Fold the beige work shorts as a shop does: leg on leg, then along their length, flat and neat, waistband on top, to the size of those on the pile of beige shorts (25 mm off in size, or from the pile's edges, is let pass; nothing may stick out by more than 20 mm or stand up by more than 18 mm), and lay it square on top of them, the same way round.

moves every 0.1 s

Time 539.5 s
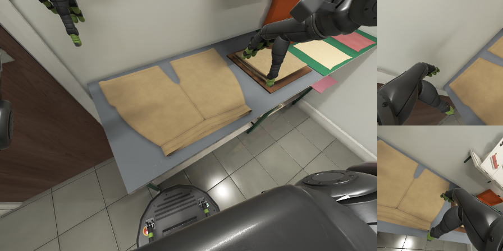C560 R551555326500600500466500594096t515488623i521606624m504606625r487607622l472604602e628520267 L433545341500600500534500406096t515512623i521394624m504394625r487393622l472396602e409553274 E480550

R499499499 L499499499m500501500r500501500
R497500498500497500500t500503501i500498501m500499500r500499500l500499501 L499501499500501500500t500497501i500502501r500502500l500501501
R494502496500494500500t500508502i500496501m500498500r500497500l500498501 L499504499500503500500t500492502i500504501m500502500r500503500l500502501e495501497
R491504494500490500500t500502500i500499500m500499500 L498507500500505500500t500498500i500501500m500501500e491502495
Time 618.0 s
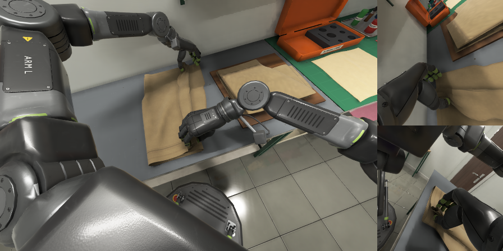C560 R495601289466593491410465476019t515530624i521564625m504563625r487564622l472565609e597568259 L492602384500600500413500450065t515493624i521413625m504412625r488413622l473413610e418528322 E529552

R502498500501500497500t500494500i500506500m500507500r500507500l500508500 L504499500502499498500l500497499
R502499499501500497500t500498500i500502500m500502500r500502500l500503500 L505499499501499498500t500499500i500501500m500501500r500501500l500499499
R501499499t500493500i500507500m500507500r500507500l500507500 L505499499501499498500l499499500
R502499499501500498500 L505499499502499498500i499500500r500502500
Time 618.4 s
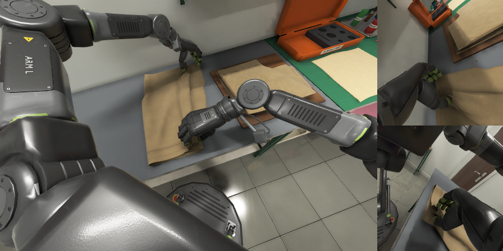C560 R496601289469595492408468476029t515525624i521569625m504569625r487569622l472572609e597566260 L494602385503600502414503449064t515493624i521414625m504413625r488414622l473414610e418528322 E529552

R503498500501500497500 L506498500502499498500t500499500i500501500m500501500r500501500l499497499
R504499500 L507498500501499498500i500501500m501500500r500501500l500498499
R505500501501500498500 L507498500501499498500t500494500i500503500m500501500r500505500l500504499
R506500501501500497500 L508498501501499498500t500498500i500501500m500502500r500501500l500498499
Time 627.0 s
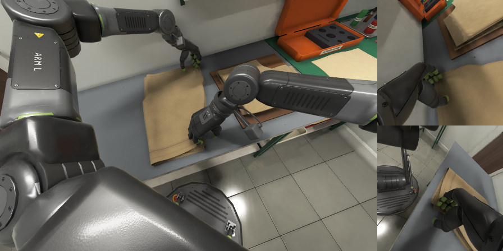C560 R508604293514599504404514475035t515522625i521572625m504572625r487572622l472574609e593545266 L493604385491599495414490451050t515486624i521420625m504420625r488420622l472418609e424528324 E529552

R501487499499500503500t500498500i500502501m501503501l500502500 L499486498501499498500t500501500l500499500
R502483499499500504500i500502500m500502500 L497482497502499497500
R502484498499501505500t500498500r500501499l500502500 L496482495502499496500m500499500r500499500
R503486498499503505500t500498500m500501500r500502499l500502500 L494484492503498495500t500501500i500501500
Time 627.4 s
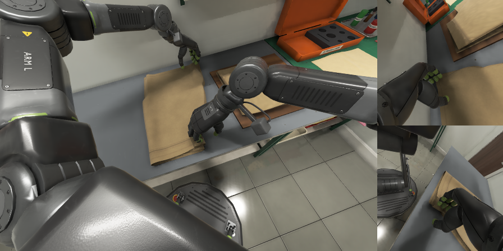C560 R508599293509600502404509475039t515520625i521574626m504574625r487574622l472576609e595545265 L492598384495600497414494449052t515486624i521419625m504420625r488420622l472417609e420525322 E529552

R504488498499504505500t500498500i500502500m500502500l500502500 L491486489503498495500
R506489499499505506500r500502500l500502500 L487487485503498495500m500499500
R507490499499506507500t500498500i500502500m500502500r500502500 L484488480503497494500t500501500i500499500r500499500l500499500
R509491499499507507500l500502500 L481489476504497494500i500499500
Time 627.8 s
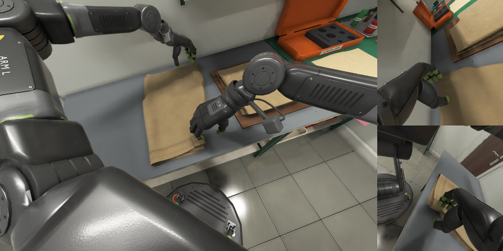C560 R510595293500600500402500482043t515518624i521576626m504576625r487576621l472578609e600546261 L487594379502600502416503446053t515487624i521419625m504419625r488419622l472417609e409524316 E529552

R509492499499506506500t500498500i500502500m500502500r500502500 L480491474504497494500t500501500m500499500r500499500l500499500
R508493499499506507500t501498500l500502500 L480491473504498494500
R507494499499506507500i500502500m500502500r500502500 L481491473504498494500t500501500i500499500m500499500r500499500l500499500
R507494499499507507500t500498500l500502500e513503488 L482491474504497494500
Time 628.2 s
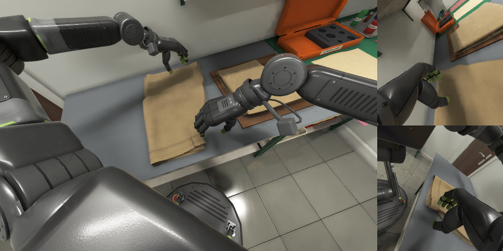C560 R513592293491600499401491490047t515516624i521578626m504578626r487578621l472580609e605549256 L480590369511599508418514444054t515488624i521418625m504418625r488418622l472416609e394528306 E529552

R506494498500508506500t500498500i500502500m500502500r500502500 L483491474503497494500t500501500m500499500r500499500
R505495498500508505500t500498500l500502500 L483492475503497495500
R504495498500508505500t500498500i500502500m500502500r500502500 L484492476504498495500t500501500i500499500m500499500r500499500l500499500
R504496498500508505500t500498500i500502500l500502500 L485493476504497495500
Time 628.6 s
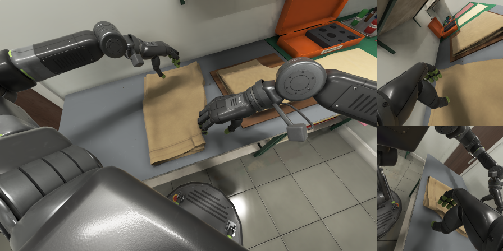C560 R514590292483599500401483501051t515514624i521580626m504580626r487580621l472583609e610549252 L473587360518597514422523442056t515488624i521418625m504417625r488417622l472415609e382542294 E529552

R504496498501508505500t500498500i500502500m500502500r500502500 L486493476504497495500t500501500m500499500r500499500
R504496498501507504500t500498500i500502500r500502500l501502500 L486493477503498496500
R503497498500507504500t500498500i500502500m500502500r500503500l501502500 L487494479503498496500t501501500i500499500m500499500r500499500
R503497498500506504500t500498500 L488495480503498497500e495532473
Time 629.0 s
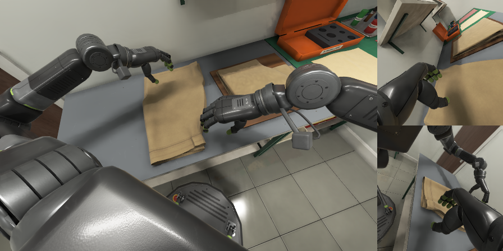C560 R515589292477597503403477511055t515512625i521582626m504582626r487583621l473585609e614550247 L467585351524595520426532440057t515489624i521417625m504417625r488416622l472414609e377561281 E529552

R502498499500506504500t500498500i500502500m500502500r500502500l500502500 L489496482503498497500t500501500m500499500r500499500l500499500e497528474
R502498499501505503500t500498500 L491496483502499497500t500501500
R501499498500504502500 L493496486502499497500
L496498491
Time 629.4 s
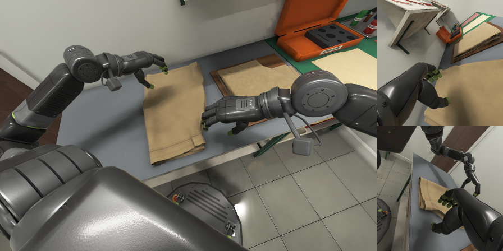C560 R516588292474596505405473518059t515510625i521584626m504584625r487584621l473587609e616551245 L464584345528593524429537440059t515490624i521416625m504416625r488415622l472413609e376572272 E529552

R501500499500501501500 L498499496
hold
hold
hold
hold
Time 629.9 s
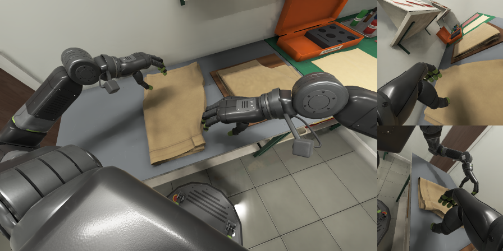C560 R516589292473596505406472519059t515509625i521584626m504584625r487584621l473587609e616552244 L463584344528593524429537440059t515490624i521416625m504416625r488415622l472413609e376573271 E529552

R501499499 B500500501
R502499500 B499499502
R503499500500501500500 B499499504
R503499500 B498499505
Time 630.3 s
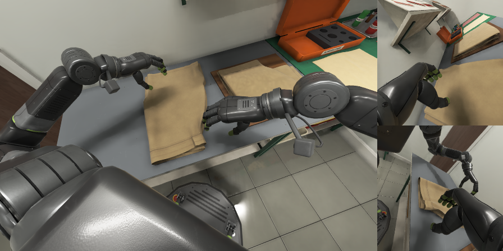C560 R516589293473596505406472520059t515509625i521584626m504584625r487584621l473587609e616552244 L463584344528593524429537440059t515490624i521416625m504416625r488415622l472413609e376573271 E529552

R504499500500502500500 B498499506
R504499500 B498498507
R506499501501502500500 B497498508
R507499501501502500500 B496498509
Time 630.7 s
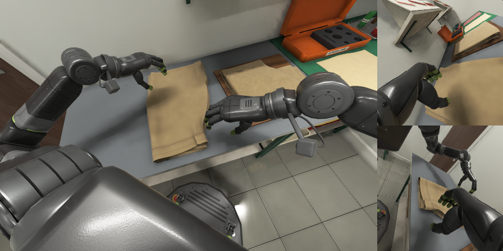C560 R518589293473596506406472522059t515509625i521584626m504584625r487584621l473587609e617552242 L463584344528593524429537440059t515490624i521416625m504416625r488415622l472413609e376573271 E529552

R506499501500502500500 B496497511
R506498501500502500500 B496497512
R508499502500503500500 B496497513
R509499502500504500500 B496497514
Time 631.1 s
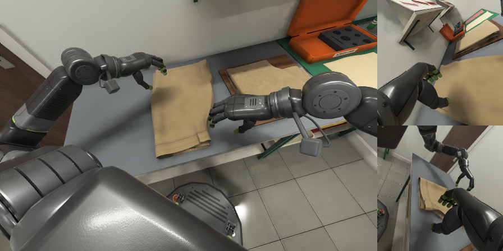C560 R521589295473596507407472525059t515509625i521584626m504584625r487584621l473587609e618552240 L463584344528593524429537440059t515490624i521416625m504416625r488415622l472413609e377573272 E529552

R509499502500504500500 B495496515
R510499502500503500500 B495496515
R511499501500503500500 B494496516
R512499503500504500500 B494496518
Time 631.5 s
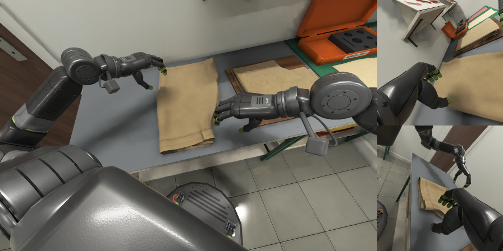C560 R525589296473596508409472530059t515509625i521584626m504584625r487584621l473587609e620551238 L463584344528593524429537440059t515490624i521416625m504416625r488415622l472413609e377573272 E529552

R511499502500504500500 B494496519
R512499502501504500500 B494496519
R513499502500504500500e505495491 B493495520
R513499502500505500500 B493495521
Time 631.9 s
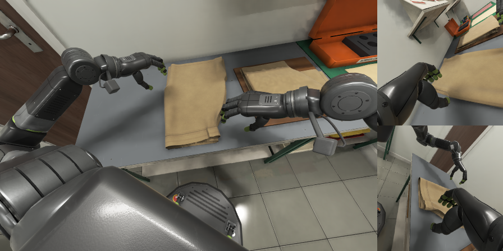C560 R530589297474596510411472535059t515509625i521584626m504584625r487584621l473587609e622551234 L463584344528593524429537440059t515490624i521416625m504416625r488415622l472413609e377573272 E529552

R514499502500505500500 B493495521
R514500502500505500500 B493495521
R514499502500505500500 B492494522
R515499501500505500500 B492494523
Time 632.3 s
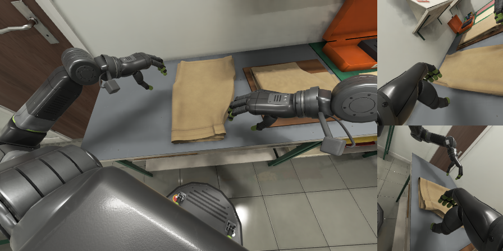C560 R535589299475596511413472542059t515509625i521584626m504584625r487584621l473587609e624550230 L463584344528593524429537440059t515490624i521416625m504416625r488415622l472413609e377573272 E529552

R515498501501505500500 B492494524
R515499501501505500500 B492495524
R515499501500505500500 B492495524
R516499500500505500500 B492494524
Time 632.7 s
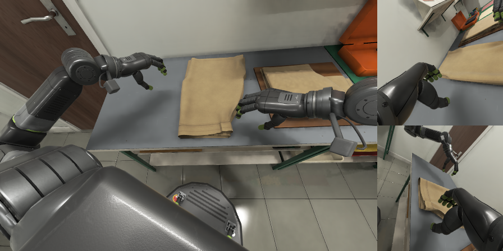C560 R541589300475596513417472547059t515509625i521584626m504584625r487584621l473587609e626550226 L463584345528593524429537440059t515490624i521416625m504416625r488415622l472413609e377573272 E529552

R517499500500506500500 B492494525
R517500499500506500500 B492494525
R516500500500505499500 B491494525
R515499499500505500500 B491494524
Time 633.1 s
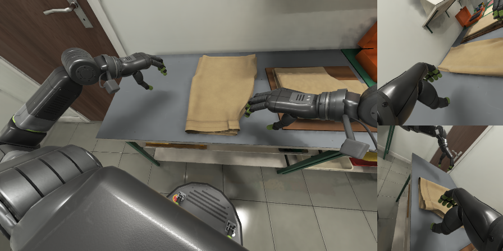C560 R548589300477596515420472554059t515509625i521584626m504584625r487584621l473587609e627550221 L463584345528593524429537440059t515490624i521416625m504416625r488415622l472413609e377573273 E529552

R516498499500505500500 B492494524
R516499499500506500500 B492494525
R516500499500506500500e503495488 B492494524
R516500498500505500500 B492494524
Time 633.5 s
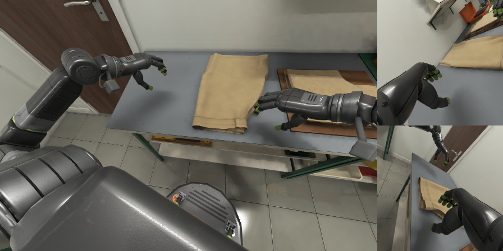C560 R554589300478596517425472560059t515509625i521584626m504584625r487584621l473587609e629549216 L463584345528593524429537440059t515490624i521416625m504416625r488415622l472413609e377573272 E529552

R516499498500505500500 B492494524
R516499498500505500500 B492494524
R515499498500505500500 B492495523
R515499497500505500500 B492495523
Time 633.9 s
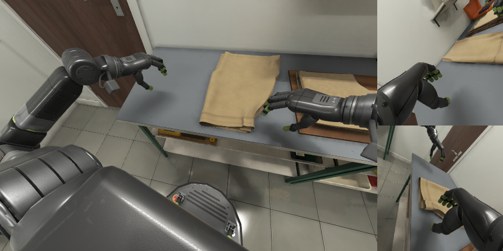C560 R560589300479596518429472565059t515509625i521584626m504584625r487584621l473587609e630549211 L463584345528593524429537440059t515490624i521416625m504416625r488415622l472413609e377573273 E529552

R514499497500505500500 B493495522
R514499497500505500500 B493494522
R514499497500505500500 B493495521
R513499497500504500500 B493495521
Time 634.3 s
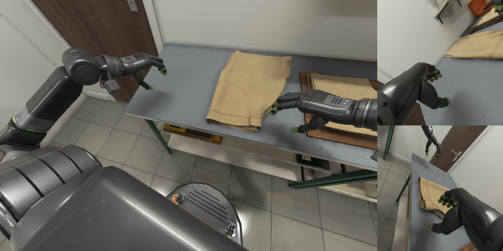C560 R566589299480596520434472570059t515509625i521584626m504584625r487584621l473587609e630549206 L463584345528593524429537440059t515490624i521416625m504416625r488415622l472413609e376573272 E529552

R512499497500504499500 B493495519
R512499497500504500500 B493495519
R512499496500504500500 B494496518
R511499496500504500500 B495496517
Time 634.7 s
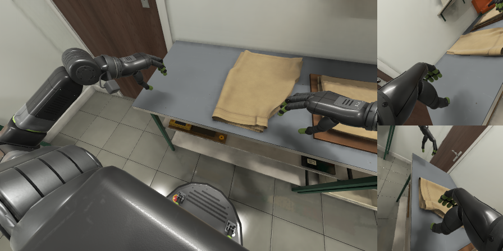C560 R570589298482596521438473573059t515509625i521584626m504584625r487584621l473587609e631549203 L463584345528593524429537440059t515490624i521416625m504416625r488415622l472413609e376573272 E529552

R510500497500504500500 B495496516
R510500497500503500500 B495496516
R509499497500503500500 B495497514
R508499497500503500500 B495497513
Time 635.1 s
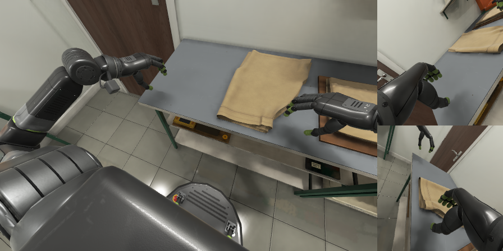C560 R574589297483596521441473576059t515509625i521584626m504584625r487584621l473587609e631548199 L463584345528593524429537440059t515490624i521416625m504416625r488415622l472413609e376573272 E529552

R507499497500503500500 B496497512
R507499497501502500500 B496497512
R507500498500502500500 L501499500 B496498511
R506500497500502500500 B497498509
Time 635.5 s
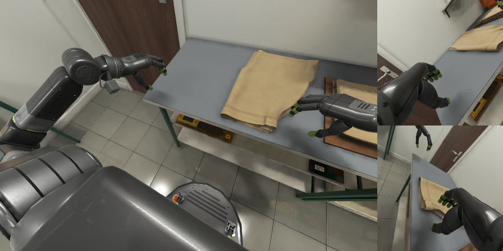C560 R577589296483596522444472578059t515509625i521584626m504584625r487584621l473587609e631548197 L463584345528593524429537440059t515490624i521416625m504416625r488415622l472413609e376573272 E529552

R505499498500502500500 B498498507
R504499498500502500500 B498498507
R503499499 B498499506
R503499498 B498499504
